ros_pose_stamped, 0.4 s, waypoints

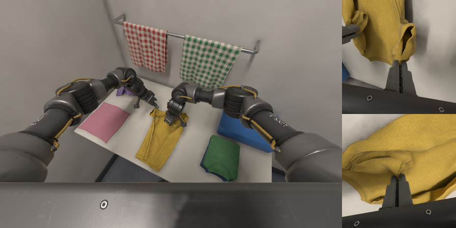R 527 -2 60, 11 12 -99, -77 64 -1, 2. L 625 96 101, 1 -46 -89, 67 66 -34, 2. Base. Head 0 56. Camera 121 0 758, 56 0 -83, 0 -100 0
right_pose: {position: {x: 0.5275, y: -0.0020, z: 0.0598}, orientation: {x: -0.422, y: 0.903, z: 0.031, w: 0.075}}
right_gripper: {position: 0.0024}
left_pose: {position: {x: 0.6248, y: 0.0961, z: 0.1007}, orientation: {x: 0.349, y: 0.906, z: -0.221, w: 0.091}}
left_gripper: {position: 0.0024}
base: {forward: 0.0000, left: 0.0000, turn_left: 0.000}
head: {pan: 0.001, tilt: 0.977}

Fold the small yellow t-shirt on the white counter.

right_pose: {position: {x: 0.5446, y: -0.0023, z: 0.0649}, orientation: {x: -0.308, y: 0.945, z: 0.046, w: 0.099}}
right_gripper: {position: 0.0018}
left_pose: {position: {x: 0.6250, y: 0.0962, z: 0.1003}, orientation: {x: 0.348, y: 0.906, z: -0.221, w: 0.091}}
left_gripper: {position: 0.0002}
